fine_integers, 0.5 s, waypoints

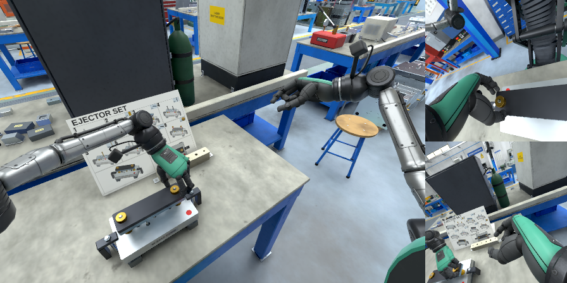R 517 -330 364, 6 84 -54, 100 -8 0, 16, tips 15 25 124, 15 68 125, 6 44 74, -10 40 66, -22 39 60. L 469 -10 147, -1 -1 -100, 69 72 -1, 46, tips 16 -15 124, 23 -77 126, 7 -76 125, -10 -41 66, -22 -40 59. Base. Head -15 39. Camera 93 -23 638, 74 -20 -65, -26 -97 1
51696,-33005,36421,-16912,-15630,-9167,1565,1480,2542,12401,1513,6824,12506,640,4390,7403,-968,3995,6584,-2159,3880,5959,46862,-1043,14659,-11628,-29112,172,4592,1560,-1525,12422,2331,-7654,12559,678,-7579,12496,-1000,-4053,6555,-2155,-3959,5908,0,0,0,-2614,6819

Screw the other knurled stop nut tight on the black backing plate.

51728,-32949,36434,-16918,-15633,-9162,1543,1466,2554,12401,1454,6858,12479,634,4403,7427,-975,4015,6538,-2123,3930,5922,47281,1680,18860,-8612,-29312,168,4366,1494,-1755,12435,2348,-7721,12506,674,-7587,12492,-1002,-4062,6569,-2108,-3964,5831,0,0,0,-2609,6798
